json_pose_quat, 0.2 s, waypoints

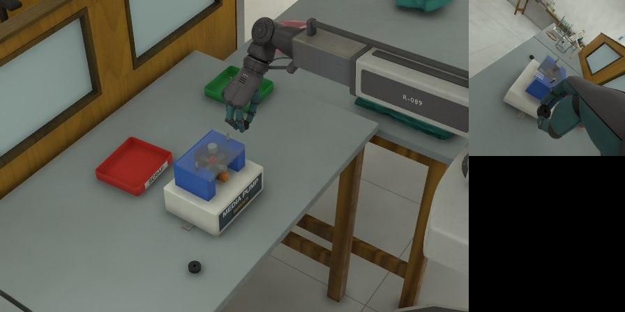R 667 27 153, -1 0 -100, 14 99 0, 22, tips 14 29 122, 24 65 123, 6 67 123, -8 29 64, -17 31 56. Base. Camera -139 1199 1337, 43 -60 -67, -82 -57 -2
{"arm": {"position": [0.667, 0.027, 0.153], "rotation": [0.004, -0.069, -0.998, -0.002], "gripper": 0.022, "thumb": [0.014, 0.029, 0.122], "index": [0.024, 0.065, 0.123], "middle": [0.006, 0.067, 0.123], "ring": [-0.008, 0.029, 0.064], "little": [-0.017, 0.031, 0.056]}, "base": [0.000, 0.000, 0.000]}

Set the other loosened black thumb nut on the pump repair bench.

{"arm": {"position": [0.669, -0.003, 0.119], "rotation": [-0.002, -0.219, -0.976, 0.002], "gripper": 0.006, "thumb": [0.016, 0.045, 0.116], "index": [0.022, 0.056, 0.120], "middle": [0.006, 0.058, 0.119], "ring": [-0.008, 0.029, 0.063], "little": [-0.016, 0.031, 0.057]}}
